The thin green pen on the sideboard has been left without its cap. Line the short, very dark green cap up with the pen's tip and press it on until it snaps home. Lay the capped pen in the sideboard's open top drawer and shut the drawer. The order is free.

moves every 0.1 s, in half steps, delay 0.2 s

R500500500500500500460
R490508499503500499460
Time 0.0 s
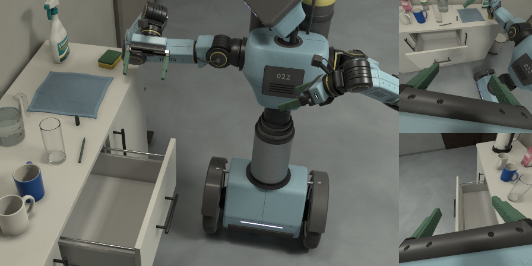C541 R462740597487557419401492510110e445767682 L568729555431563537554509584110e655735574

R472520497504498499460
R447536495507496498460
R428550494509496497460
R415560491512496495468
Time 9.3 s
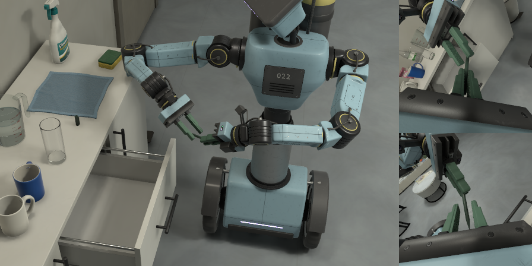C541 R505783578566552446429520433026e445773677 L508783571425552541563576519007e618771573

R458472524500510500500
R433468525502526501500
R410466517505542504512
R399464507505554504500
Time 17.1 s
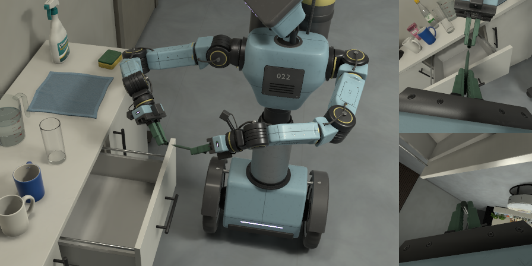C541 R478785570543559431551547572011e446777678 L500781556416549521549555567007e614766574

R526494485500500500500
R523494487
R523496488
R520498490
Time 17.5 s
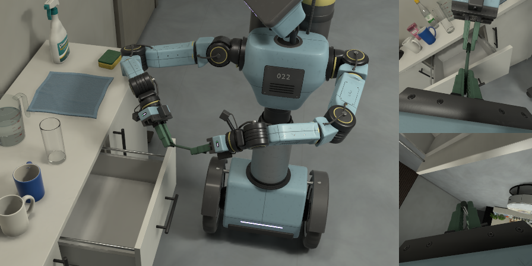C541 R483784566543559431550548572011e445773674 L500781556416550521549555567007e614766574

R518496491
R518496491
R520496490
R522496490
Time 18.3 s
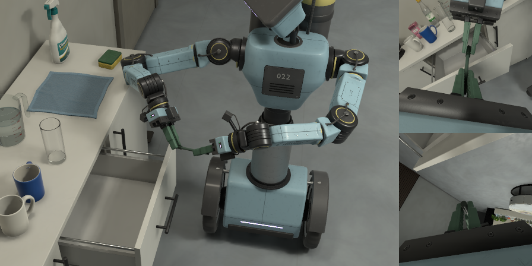C541 R489783562540560431551548572011e446778666 L502781554416550521549555568007e615766573

hold
R513500500
R505500504
R498502506
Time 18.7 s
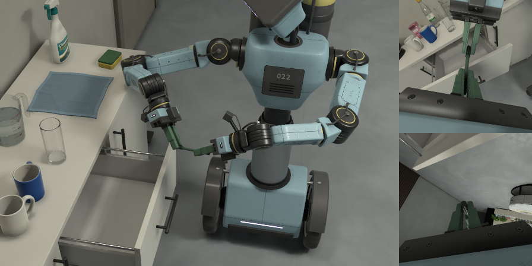C541 R489783562541560431551548572011e446779665 L502781554416550521549555568007e616766573

R496504505
R492504506
R489504507
R492504506
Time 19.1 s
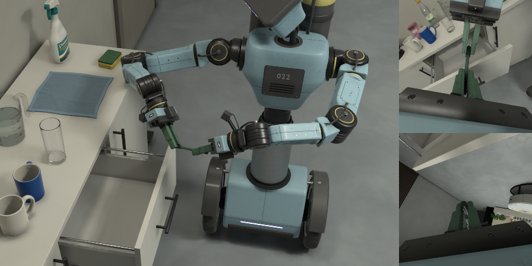C541 R488783564542559431550548572011e446777669 L501781555416550521549555567007e614766573

hold
hold
L503498499500500500527
hold
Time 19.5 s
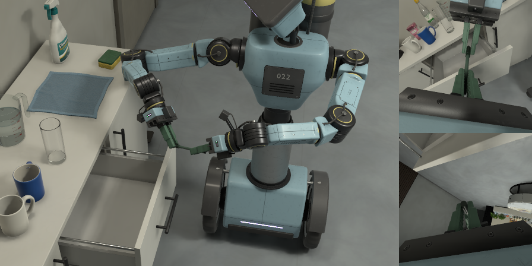C541 R487784565543559431550548572011e446776671 L499782556416550521550555567007e613766574

hold
hold
L503500499
L518494491
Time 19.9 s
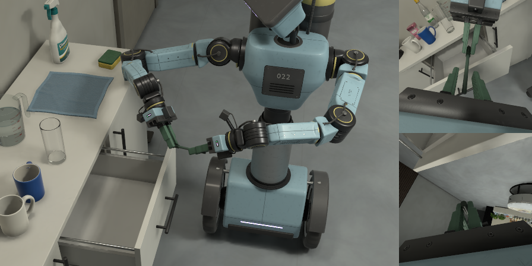C541 R486784565543559431550548572011e446775671 L500781556416550521550555567034e614766574

R497500501 L537488483
R481504506503502499500 L563484474502498501500
R461510510505506497500 L582484474504498499500
R439522495513520494500 L599490482507494498500
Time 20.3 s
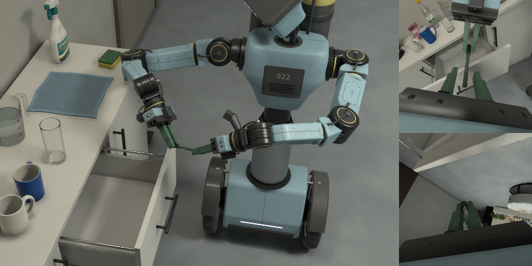C541 R486784565543559431550548572011e446775671 L504780554416550521549555567034e617766572

R423536473521538488500 L610496492511488497500
R411546456529550482500 L615502495514486496500
R405552448534556480500 L616504500515486494500
R404554446534558480500 L617504502515484494500e615498514
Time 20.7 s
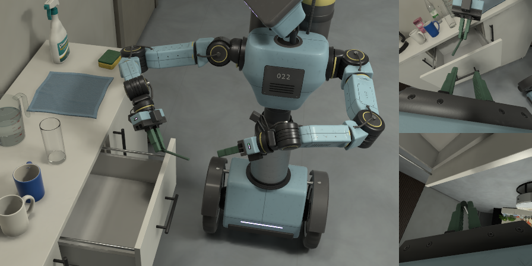C541 R473789563535563431564538567011e445774672 L525778550415549519546551573034e639767569

R406556446533558481500 L618504500515484494500e613494522
R421568453530550485500 L618504500515486494500e608498531
R440582457523540488500 L613506501516486495500e598500536
R462588467515526492500 L604502502514486496500
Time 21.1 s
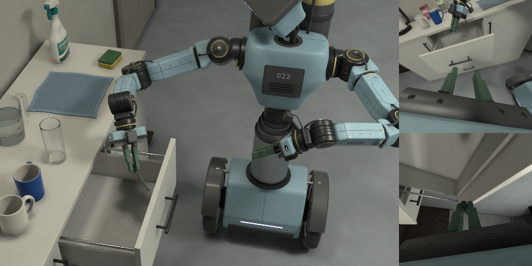C541 R452800551518576437591511540011e449783656 L551778550415551514538541583034e665767571

R483592474508514496500 L588504501511488497500
R493594477 L565502500507492498500
R500598481502502501500 L546502500505496497500
R504598482 L523500499
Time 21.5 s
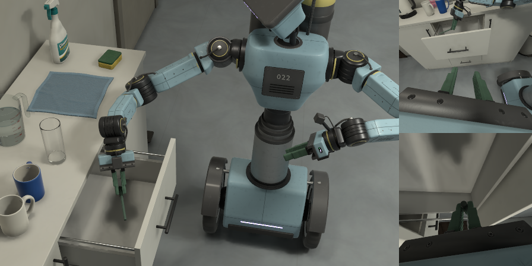C541 R443817544512582444598501522011e453789645 L572779551415552510530532590034e684767580

R504594482
R503590484
R504582487
R504566489
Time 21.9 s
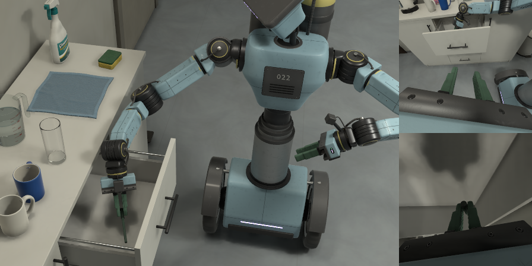C541 R443841539511583445598500520011e459796641 L580779551416553509528529592034e689767583

R502546492
R501522496
hold
hold
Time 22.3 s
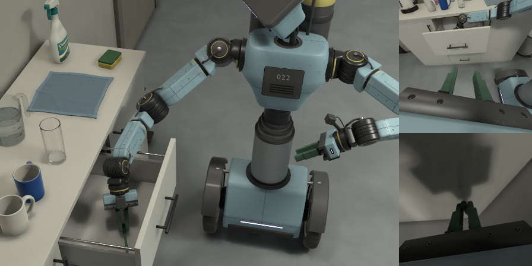C541 R444855537511583445598500520011e464801637 L580779551416553509528529592034e689767583

hold
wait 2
R500504500
R500508500
R500510500
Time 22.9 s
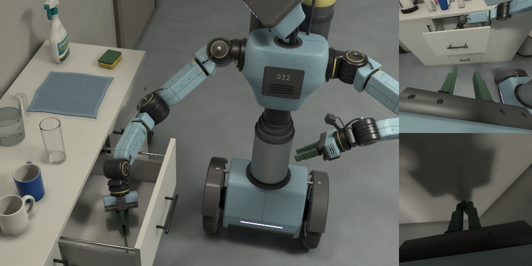C541 R444856537511583445598501520011e464801636 L580779551416553509528529592034e689767583

R498508499
R500508500
R500508500
R500510500
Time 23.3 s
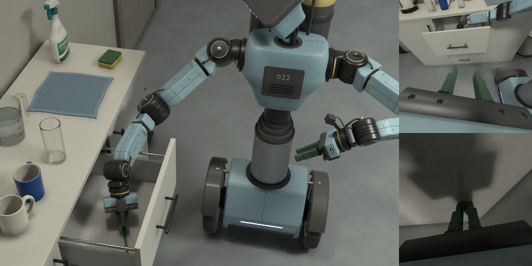C541 R444858537511583445598501520011e465802636 L580779551416553509528529592034e689767583

R500510500
R500500500
hold
hold
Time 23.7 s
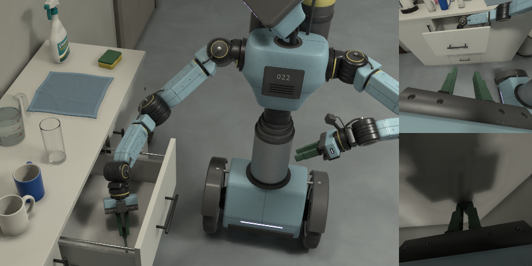C541 R444859537511583445598501520011e465802635 L580779551416553509528529592034e689767583

hold
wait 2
R500500500500500500513
hold
hold
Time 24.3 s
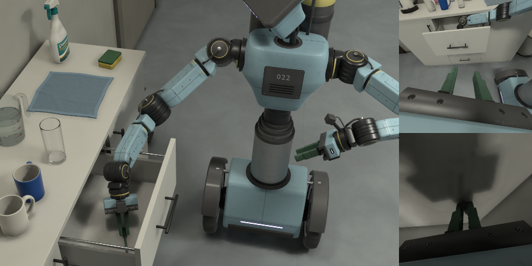C541 R444859537511583445598501520011e465802635 L580779551416553509528529592034e689767583

hold
R500498500
R500484500
R500464500
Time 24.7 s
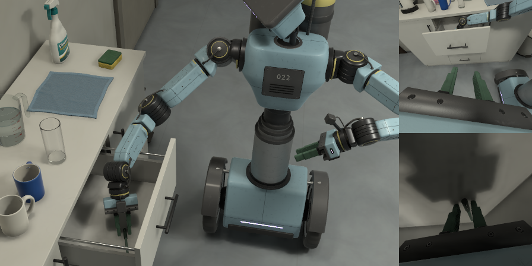C541 R444859537511583445598501520024e465802635 L580779551416553509528529592034e689767583

R500440500
R500422500
R498410499
R500404500
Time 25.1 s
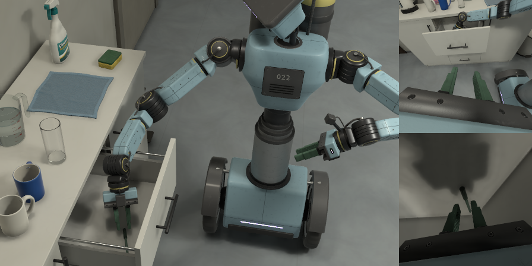C541 R444849537511583445598501520024e462800637 L580779551416553509528529592034e689767583

R500408500
R500416500
R500446500
R500480500
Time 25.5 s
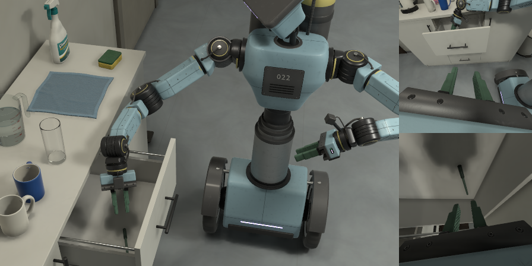C541 R444829537511583445598501520024e458793638 L580779551416553509528529592034e689767583

hold
hold
R500480500
R500456500
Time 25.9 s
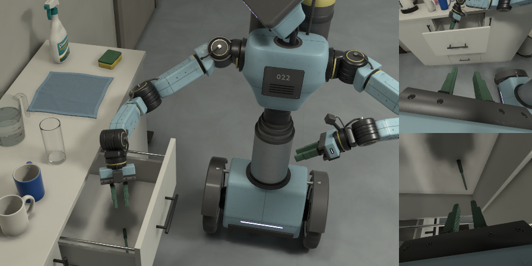C541 R444824537511583445598501520024e457790638 L580779551416553509528529592034e689767583

R503432499501500503500
R511420497505498510476
R530418491515492526500
R549424486523488539500
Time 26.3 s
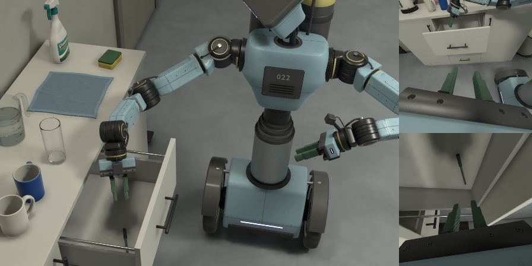C541 R444813537509583446598502520024e456787637 L580779551416553509528529592034e689767583

R556434483528486549500
R559446481531486554500
R561460482531486554500
R561474482531486554500
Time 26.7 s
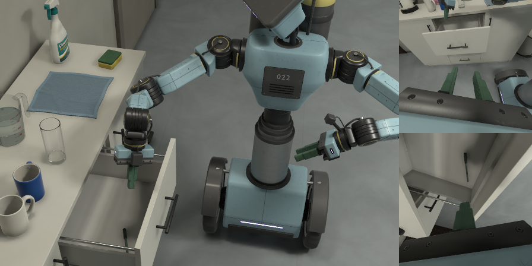C541 R455798534486591461591528531000e460777626 L580779551416553509528529592034e689767583

R559496481531486552500
R559514481531486552500
R561530480531486554500
R559540479529486552500e570486453
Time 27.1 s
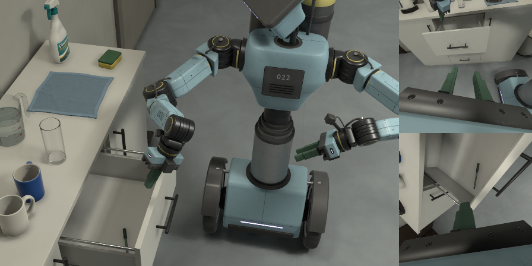C541 R466793530456587477573550547000e472770611 L580779551416553509528529592034e689767583

R551556479526486549500e571486456
R537568483522488541500e568506465
R517580493515494524500e545528483
R496580499506498508500e517534499
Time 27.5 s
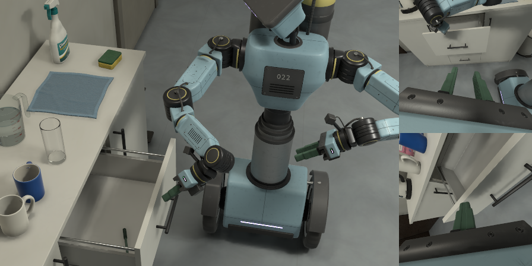C541 R480805525424564488541561568000e488768599 L580779551416553509528529592034e689767583

R482562503
R477544505
R471524505
R468510507
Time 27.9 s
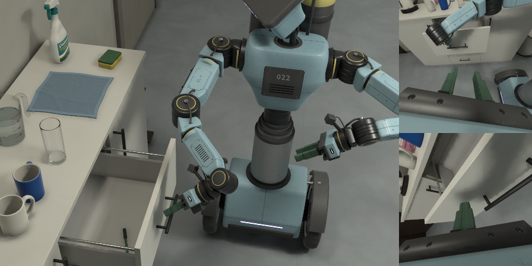C541 R479820525420559490535560572000e494774597 L580779551416553509528529592034e689767583

R467502506
R464500507
R455500509
R429500513499502502500
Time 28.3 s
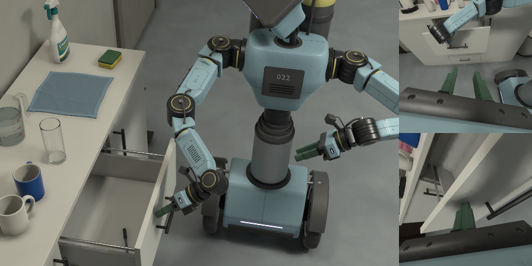C541 R473822526420559489535560572000e490775600 L580779551416553509528529592034e689767583

R407500516
R400500518
R400500518
R400500518
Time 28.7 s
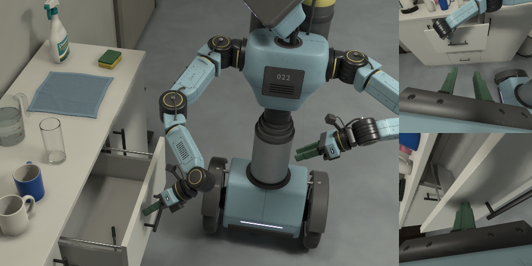C541 R461822528420560489535560572000e483775603 L580779551416553509528529592034e689767583

R400500518
R400500518
R400500518
R400500518
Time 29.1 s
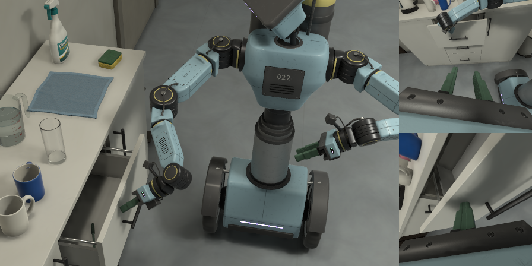C541 R443822531420560489535560572000e475774609 L580779551416553509528529592034e689767583

R401500518
R406500518
R424500515
R442500511
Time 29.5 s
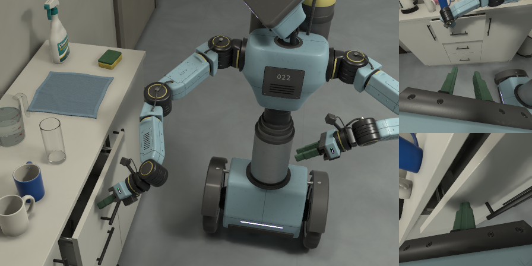C541 R425822535420559489535560572000e470774613 L580779551416553509528529592034e689767583

R464500507
hold
hold
hold
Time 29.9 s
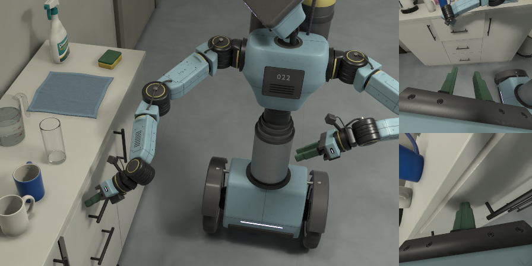C541 R416822536420559489535560572000e469774615 L580779551416553509528529592034e689767583

R482500503
R478500503
R475500505
R475500505
R475500505
R478500503
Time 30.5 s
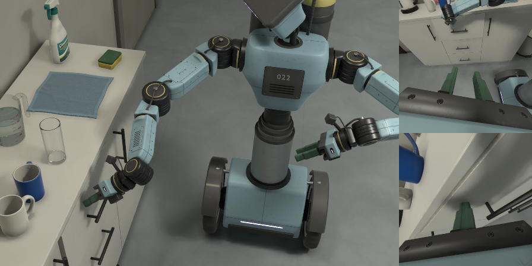C541 R415822536420559489535560572000e468774615 L580779551416553509528529592034e689767583

R480500504
R484500503
R482500503
R477500505
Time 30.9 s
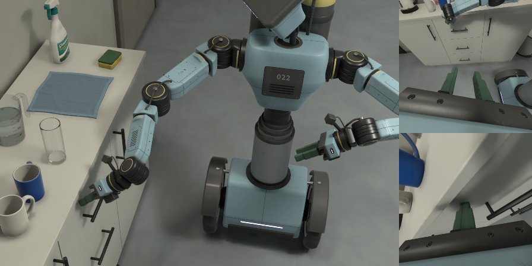C541 R412822537420559489535560572000e468774615 L580779551416553509528529592034e689767583

R498502499500500500500
hold
hold
hold
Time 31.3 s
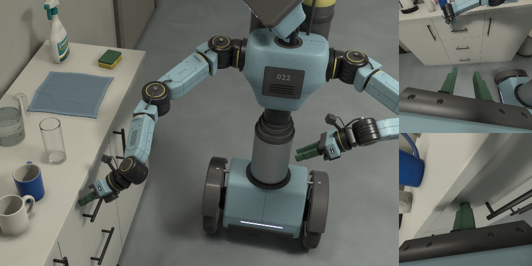C541 R412822537420559489535560572000e468774615 L580779550416553509528529592034e689767583

hold
hold
R516492497499502502500
R536484493499502502540
R559474488500500500540
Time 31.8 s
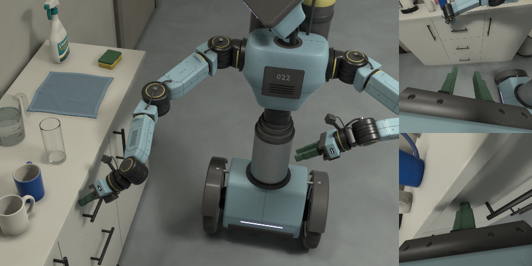C541 R412822537420559489535560572000e468774615 L580779551416553509528529592034e689767583

R569468487501500498540
R574466486500500500531
R571468487500500500500
R554476490
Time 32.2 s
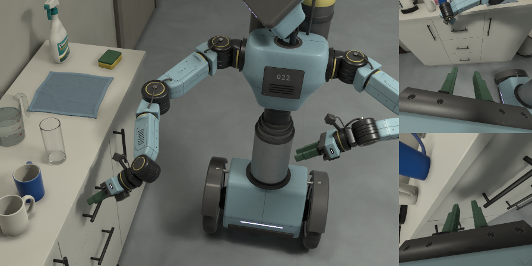C541 R423817535420559490535560572033e469772614 L580779551416553509528529592034e689767583

R536484493
R520492496
hold
hold
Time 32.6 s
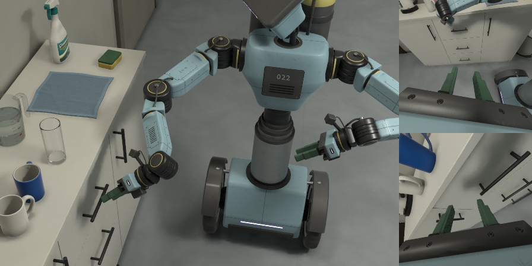C541 R435811533420559490535561571050e470770612 L580779551416553509528529592034e689767583

hold
hold
hold
hold
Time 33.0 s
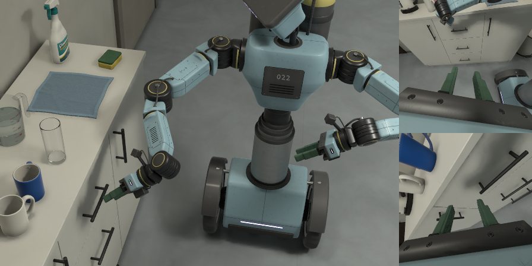C541 R436811533420559490535560571050e471770612 L580779551416553509528529592034e689767583

hold
hold
hold
hold
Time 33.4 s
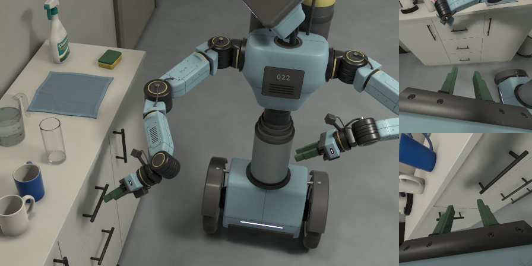C541 R436811533420559490535560571050e471770612 L580779551416553509528529592034e689767583

hold
hold
hold
hold
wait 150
done
